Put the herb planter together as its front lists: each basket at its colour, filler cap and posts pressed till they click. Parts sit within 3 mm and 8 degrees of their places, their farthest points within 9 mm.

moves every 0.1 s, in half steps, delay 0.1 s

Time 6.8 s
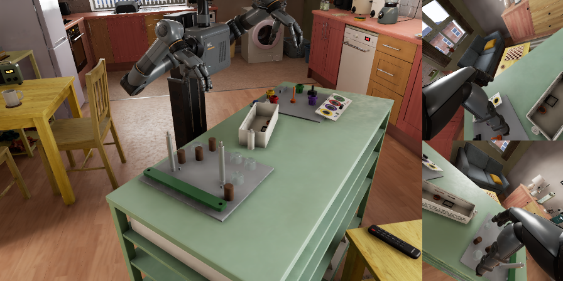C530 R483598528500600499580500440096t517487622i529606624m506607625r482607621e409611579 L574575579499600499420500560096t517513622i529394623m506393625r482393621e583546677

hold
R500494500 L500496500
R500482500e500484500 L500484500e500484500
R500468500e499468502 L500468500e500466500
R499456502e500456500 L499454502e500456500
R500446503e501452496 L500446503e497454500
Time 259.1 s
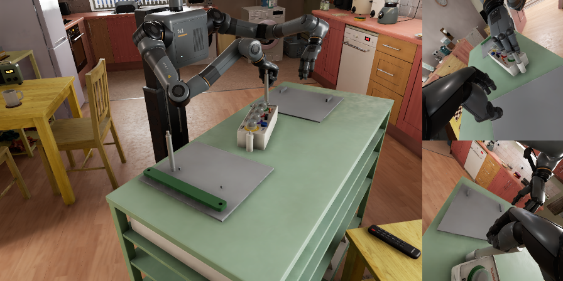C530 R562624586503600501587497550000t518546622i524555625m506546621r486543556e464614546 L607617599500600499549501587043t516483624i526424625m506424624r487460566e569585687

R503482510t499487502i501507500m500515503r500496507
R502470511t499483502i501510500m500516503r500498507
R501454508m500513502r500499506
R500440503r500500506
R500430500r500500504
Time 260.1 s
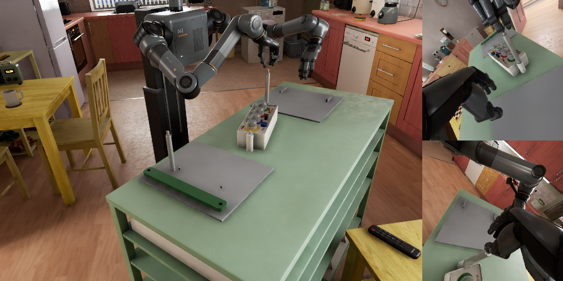C530 R562597587508599507581490557020t517529624i525565625m506565624r487540567e474605544 L607617599500600499549501587043t516483624i526424625m506424624r487460566e569585687

R494484491516474485500
R494490491518472483500e484520508
R494492491518472483500
R495492494516472485500
R495492494515472486500
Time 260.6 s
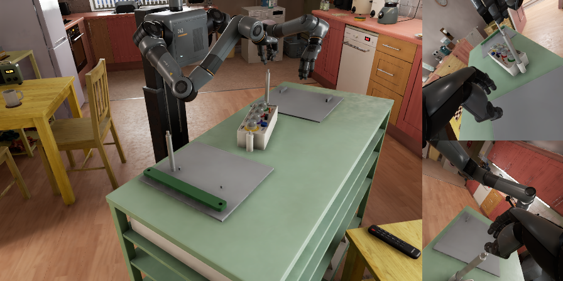C530 R561594586517596524563471572020t517529624i525565625m506565624r487540567e470610545 L607617599500600499549501587043t516483624i526424625m506424624r487460566e569585687

R496492492515472486500
R498494493515476486500
R496496495513482490500
R498498496508486493500
R500498497504490495500
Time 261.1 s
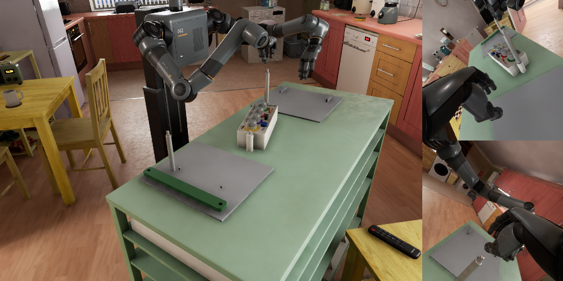C530 R560593585521590539543456579020t517529624i525565625m506565624r487540567e469611547 L607617599500600499549501587043t516483624i526424625m506424624r487460566e569585687

R498498499502494497500
hold
hold
R500500500
hold
hold
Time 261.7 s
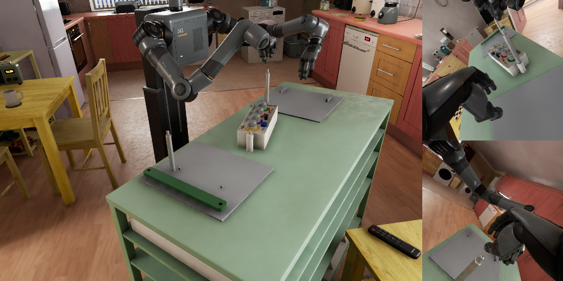C530 R560592585521589540540454579020t517529624i525565625m506565624r487540567e470611547 L607617599500600499549501587043t516483624i526424625m506424624r487460566e569585687

Rt504501500i500504500m500501501
Rt527512498i502525500m500514504r500499507
Rt546531486i505552492m500536505r500509533
Rt546549470i506561480m500564492r497550552
Rt521557458i506550473m500571475r492593530
Rt495547463i503528478r491593496
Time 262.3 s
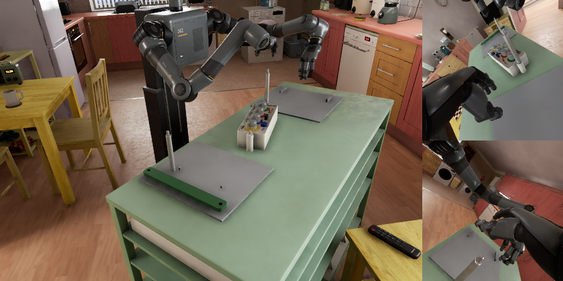C530 R560592585521589540540454579037t573584588i532635604m506640614r482608620e470611547 L607617599500600499549501587043t516483624i526424625m506424624r487460566e569585687

Rt487526479r494557477
Rt490511492i501505495m500506493r498520484
Rt495504498i500502498m500503496
R499508502m500503496r500502498
R499522504t498501499m500501499
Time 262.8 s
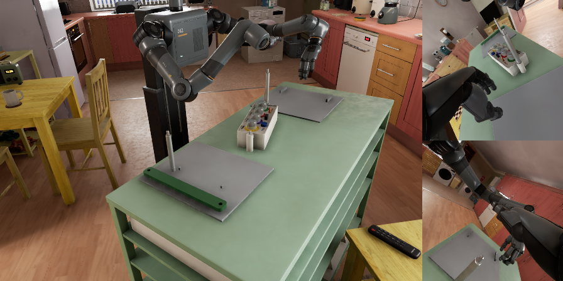C530 R560593585521589540540454579029t559602575i533643596m506653601r478644597e469611547 L607617599500600499549501587043t516483624i526424625m506424624r487460566e569585687

R501542508502500501500
R503562512e476518499
R502578514e469518494
R502582514e472522504
R503572512
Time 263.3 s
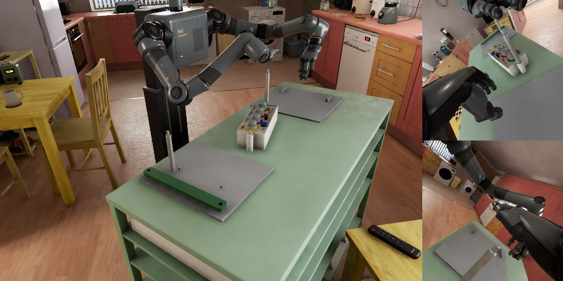C530 R560611588521589541541454579028t558603574i533643596m506653602r478644597e463616548 L607617599500600499549501587043t516483624i526424625m506424624r487460566e569585687

R501554508
R499536504
R500524503
R500516500
R500512500
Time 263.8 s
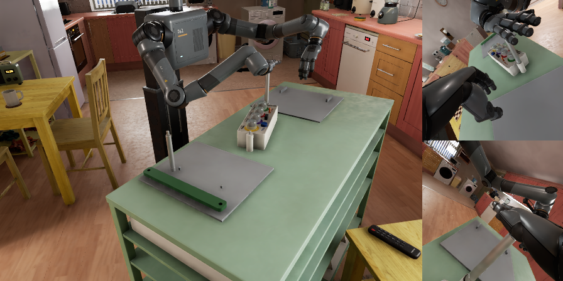C530 R561621590521589541540454579028t558603574i533643596m506653602r478644597e461619550 L607617599500600499549501587043t516483624i526424625m506424624r487460566e569585687

R500508500
hold
hold
hold
R498504499
R500510500
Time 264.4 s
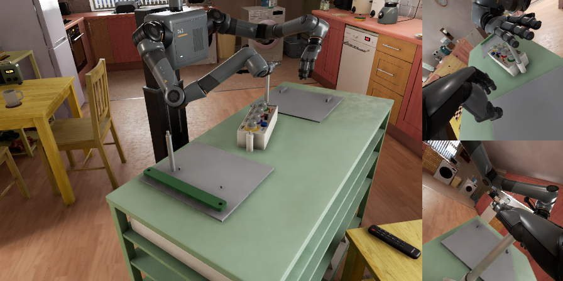C530 R561622589521589541540454579028t558603574i533643596m506653602r478644597e460619550 L607617599500600499549501587043t516483624i526424625m506424624r487460566e569585687

R500514500
R500520500
R500518500
R501522498502500501500
R501522498
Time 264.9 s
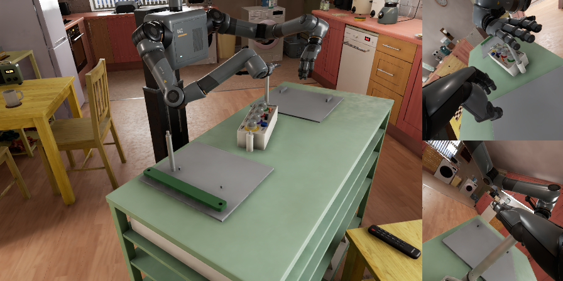C530 R560623590522589540540454580028t558603574i533643596m506653602r478644597e460619550 L607616599500600499549501587043t516483624i526424625m506424624r487460566e569585687

hold
hold
hold
R506522502
R508524503
R508526503
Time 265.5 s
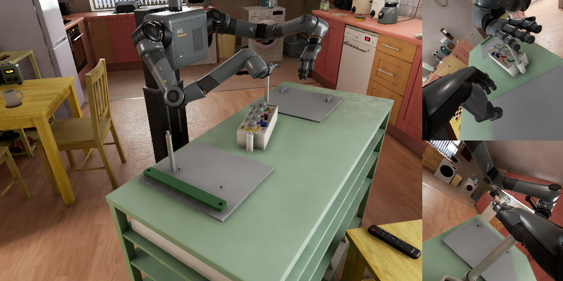C530 R561623590522589539540455580028t558603574i533643596m506653602r478644597e461619550 L607616599500600499549501587043t516483624i526424625m506424624r487460566e569585687

R508530503
R506534502
R504538501
hold
hold
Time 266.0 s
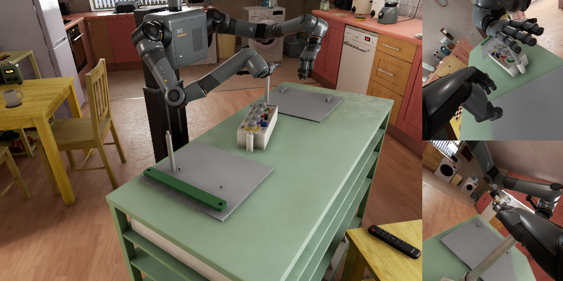C530 R561624591522589539540455580028t558603574i533643596m506653602r478644597e461619551 L606616599500600499549501587043t516483624i526424625m506424624r487460566e569585687

hold
hold
hold
hold
R502526497
R502518497
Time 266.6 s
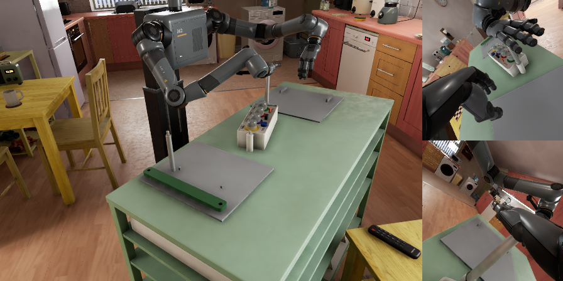C530 R562624591522590538540456580028t558603574i533643596m506653602r478644597e461619551 L606616599500600499549501587043t516483624i526424625m506424624r487460566e569585687

R504506498
R502494497
R501476498
R500456500
R497438498502500501500
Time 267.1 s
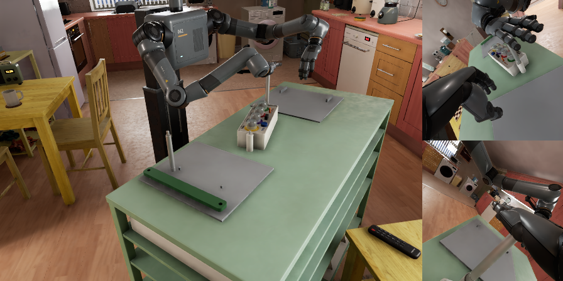C530 R562619590521589541541454579028t558603574i533643596m506653602r478644597e462618550 L607617599500600499549501587043t516483624i526424625m506424624r487460566e569585687

R489428492499502502500
R473436472491510506500
R456452455483518512500
R446464445481522516500
R442472441480522517500
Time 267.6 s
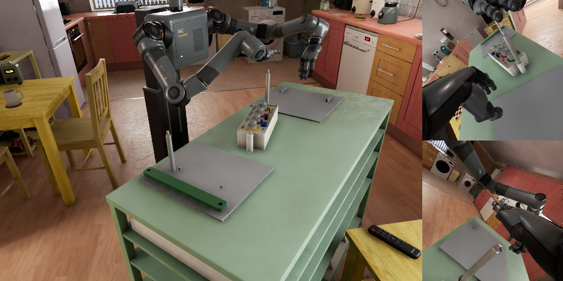C530 R555604583518593531551464578028t558603574i533643596m506653602r478644597e460613541 L607617599500600499549501587043t516483624i526424625m506424624r487460566e569585687

R446478442480522517500
R451480446479522514500
R458482456483518512500e478486476
R466486465487514510500e486488485
R476492475491508508500
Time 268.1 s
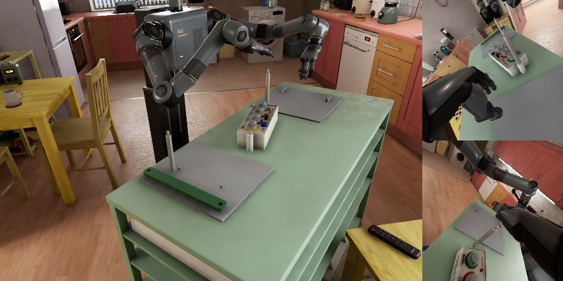C530 R540598567509599510570486570028t558603574i533643596m506653602r478644597e452609533 L607616599500600499549501587043t516483624i526424625m506424624r487460566e569585687

R486494485494504505500
R495498494
hold
R500500500500500500500
hold
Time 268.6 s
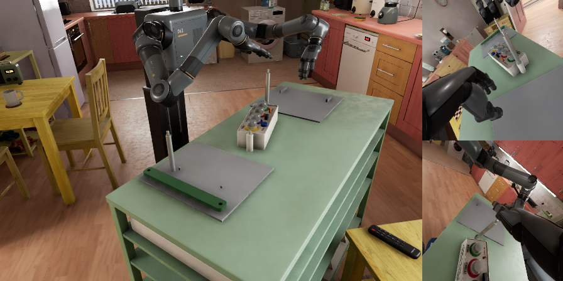C530 R538597565507599507572490569028t558603574i533643596m506653602r478644597e452608532 L607617599500600499549501587043t516483624i526424625m506424624r487460566e569585687

hold
Rt503498501i500498502
Rt518481512i499491511m500494506r501491508
Rt521453530i498483517m500483514r505454523
Rt500425544i496469523m500468520r508411506
Rt457410539i497476516m500462516r507411466
Rt441427520i498481510r504444451
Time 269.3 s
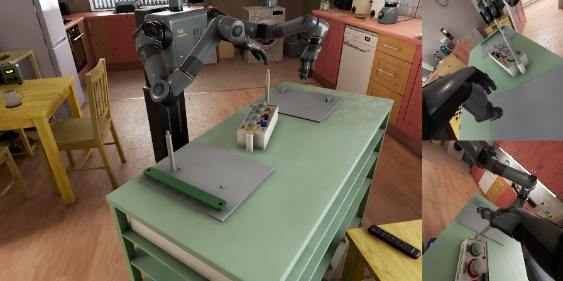C530 R538597565507599507572490569060t574547611i530619617m506628620r485574616e452608532 L607617599500600499549501587043t516483624i526424625m506424624r487460566e569585687

Rt458459505m500486503
Rt482480497
Rt490493498m500498500r500500494
hold
Rt495499499
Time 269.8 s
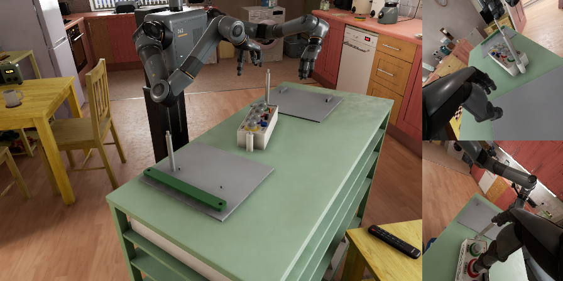C530 R538597565507599507572490569096t520488622i529605624m506607625r487540569e452608532 L607617599500600499549501587043t516483624i526424625m506424624r487460566e569585687

R497500498t499504501i499495501m500495500
R492500491500502500500t500510502i499489501m500489500
R480500480500504500500t500515501i499490500m500488500
R468498466499506502500t500514501i499493499m500488500
R456496452499510502500t500511500i499493499m500488500
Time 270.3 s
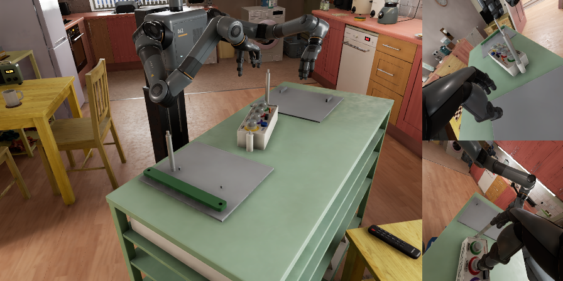C530 R534597561507600506574490567074t517502624i528592625m506594625r487540567e447608531 L607617599500600499549501587043t516483624i526424625m506424624r487460566e569585687

R444494438499512502500t500511500i499489500m500488500
R436494429498512503500t500513500i499489500m500488500
R434496425498514503500t500511500i499489500m500488500
R432496424498516503500t500509500i499488500m500488500e429494492
R432496424499514504500t500507500i500495500m500495500e421482488
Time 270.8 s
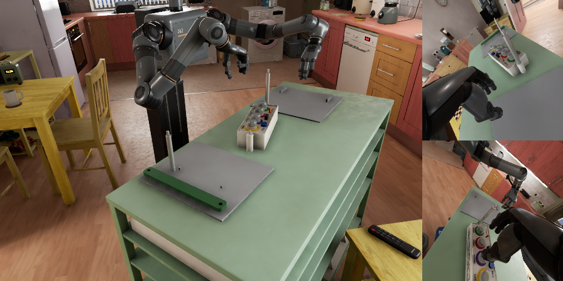C530 R519595544506600505581492558044t517517624i526578625m506577625r487540567e430608529 L607617599500600499549501587043t516483624i526424625m506424624r487460566e569585687

R430496423499514504500t499502500i500495500m500496500
R430496423498514503500t500503500e427482498
R432496424498514503500t500504499i500495499m500495499r500500499e427476498
R432496424499516504500t500502500i500499500m500499500e438480503
R432498424499516504500e438478506
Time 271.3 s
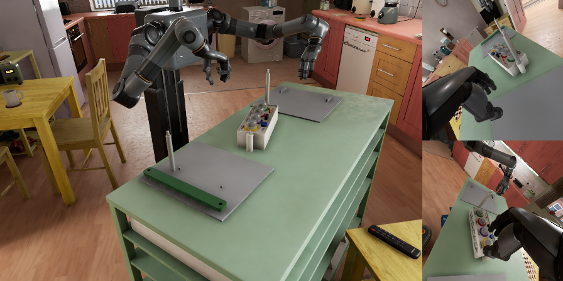C530 R500594523505600502589495546029t517523624i526570624m506569624r487540567e410603528 L607617599500600499549501587043t516483624i526424625m506424624r487460566e569585687

R432500424498514503500e438472506
R430498423498514503500m500501500e451478508
R430498423498514503500e463484510
R432504424499514504500e456472509
R433508422499516504500e458472509
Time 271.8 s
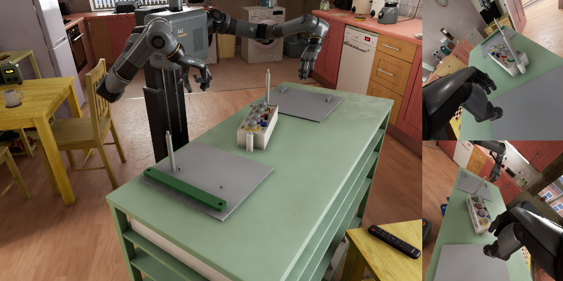C530 R480593502503600501594497534031t517523624i526571625m506571625r487540566e396597531 L607616599500600499549501587043t516483624i526424625m506424624r487460566e569585687

R432514424498516503500e473486510
R435524426498514503500e482500511
R440538433499512502500e486504512
R450554443499510502500
R463560460498508503500
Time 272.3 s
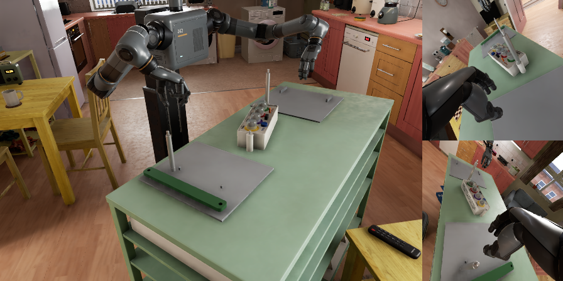C530 R463600482501600500598499521031t517523624i526571625m506571625r487540566e391596534 L607616599500600499549501587043t516483624i526424625m506424624r487460566e569585687

R478558476
R490546490499502502500
R497534498
R500520500
R500508500
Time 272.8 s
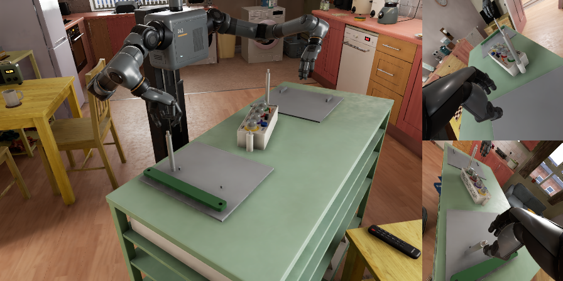C530 R458613477499600500598501518031t517523624i526571625m506571625r487540566e390600538 L607617599500600499549501587043t516483624i526424625m506424624r487460566e569585687

hold
hold
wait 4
R501500498
hold
hold
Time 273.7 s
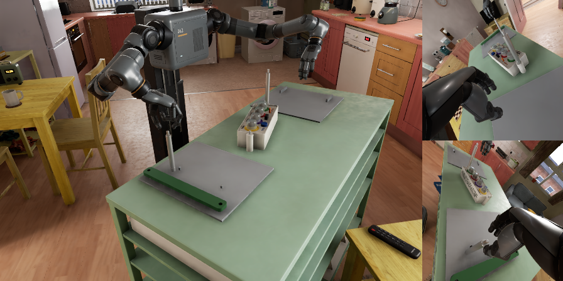C530 R458614477499600499598501518031t517523624i526571625m506571625r487540566e390600537 L607617599500600499549501587043t516483624i526424625m506424624r487460566e569585687

hold
R500508500t500502500i500498500
R500518500t500509498i500495499m500496499
R500532500t500503500i500497500m500498500
R500542500t500505499i500497499m500498499
R500546500t501513496i499493498m500494498r500501498
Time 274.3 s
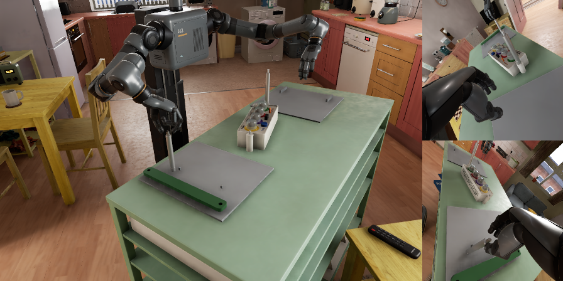C530 R458622477499600499598501518021t517529623i525566624m506568624r487540566e390602539 L607617599500600499549501587043t516483624i526424625m506424624r487460566e569585687

R500544500t500502500i500497500m500496500r500500501
R500534500t500500501i500498501r500500501
R500524500t500497501i500502501m500501501
R499512502t501511497i500495498m500495498r500500498
Rt502522492i499489496m500490496r500500497
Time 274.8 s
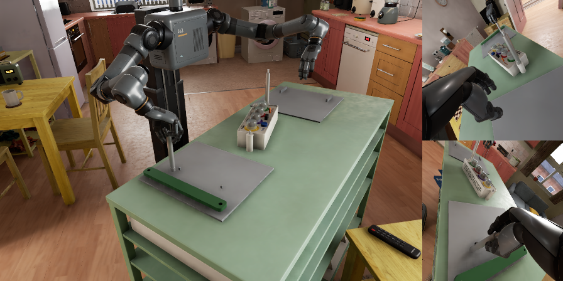C530 R458629477499600499598501518014t517533622i525563624m506564624r487540566e390604541 L607617599500600499549501587043t516483624i526424625m506424624r487460566e569585687

Rt500496501i500501501m500497501r500500501
Rt500502500i500498500m500498500r500500501
Rt501512496i499493498m500494497r500500498
Rt502519493i499491497m500493496
Rt502514495i500494498m500495497
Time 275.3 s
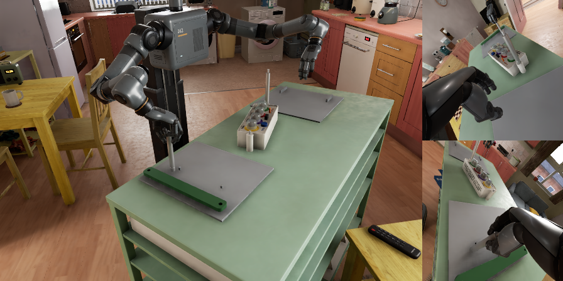C530 R458629477499600499598501518010t517535622i525562624m506562623r487540564e389604541 L607617599500600499549501587043t516483624i526424625m506424624r487460566e569585687

Rt502514496i499493498m500493498r500500497
R500498500
R500490500t502515495i499492497m500492497r500500497
R500480500
R500464500t502516494i499490497m500491496r500501497
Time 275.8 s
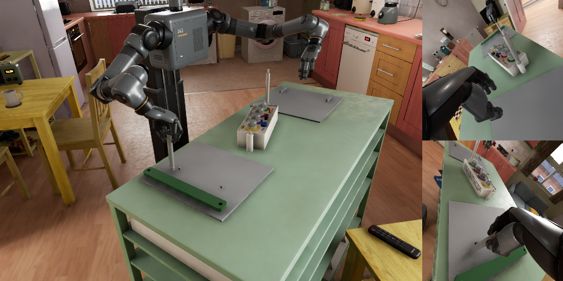C530 R458626477499600499598501518010t517536623i525562624m506563624r487540560e389604541 L607617599500600499549501587043t516483624i526424625m506424624r487460566e569585687

R503450502t502517494
R514434508m500490496
R528424513500498500500t502518493r500501499
R553430522500496500500i499490497r500501499
R574444531502494501500t502519493r500501499
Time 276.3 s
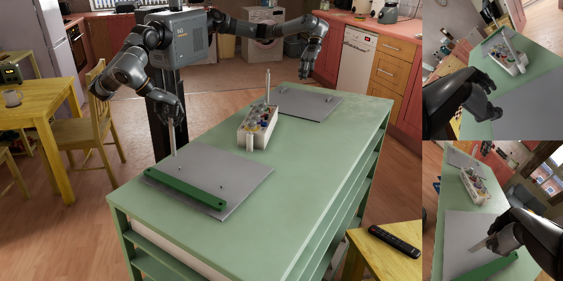C530 R465609480499600499598501520009t517536623i525561624m506562624r487542557e392599535 L607616599500600499549501587043t516483624i526424625m506424624r487460566e569585687

R590462537500494500500m500490496r500501499
R596480542501494498500t502520492i499489496
R598492543501494498500t503521491i499488496m500489495
R596498542498494499500t503522491m500488495
R598500543498494499500
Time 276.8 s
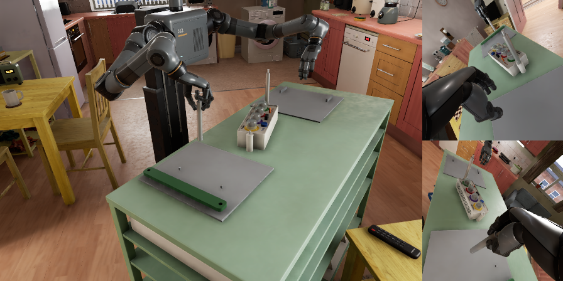C530 R490604491499600499597502525009t517536622i525561624m506562624r486543556e403596527 L607617599500600499549501587043t516483624i526424625m506424624r487460566e569585687

R598500543501494498500
R599500542501494498500
R599500542500494497500
R596502542500494497500
R592504541500494497500
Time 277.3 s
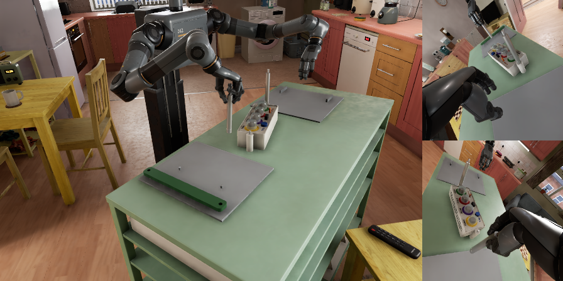C530 R517604502499600499595501530009t517536623i525561624m506562624r486543556e422595521 L607617599500600499549501587043t516483624i526424625m506424624r487460566e569585687

R578508533498494499500
R561510526500496500500
R540510517
R520510510500498497500
R506508505
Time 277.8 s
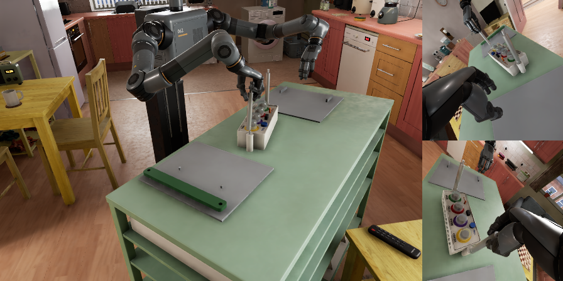C530 R532607508499600499594501534009t517536623i525561624m506562624r486543556e433595521 L607617599500600499549501587043t516483624i526424625m506424624r487460566e569585687

hold
hold
hold
hold
R497500500501500498500
R494500501504500495500
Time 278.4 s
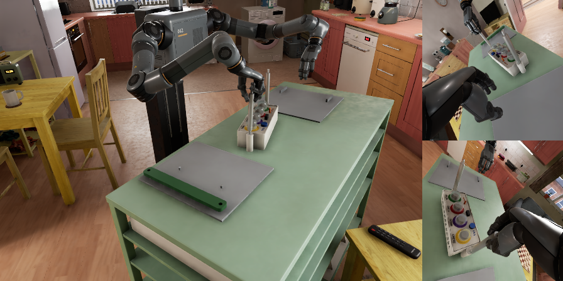C530 R532607508500600499594500534009t517536623i525561624m506562624r486543556e433596521 L607617599500600499549501587043t516483624i526424625m506424624r487460566e569585687

R494500501502500494500
R494500501502500494500
hold
hold
R500500500
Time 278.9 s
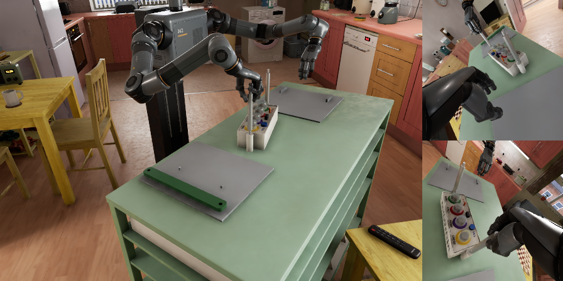C530 R531607508504600501594496534009t517536623i525561624m506562624r486543556e431597522 L607617599500600499549501587043t516483624i526424625m506424624r487460566e569585687

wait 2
R500502500
R500506500
R500508503
R500506503
R500504500
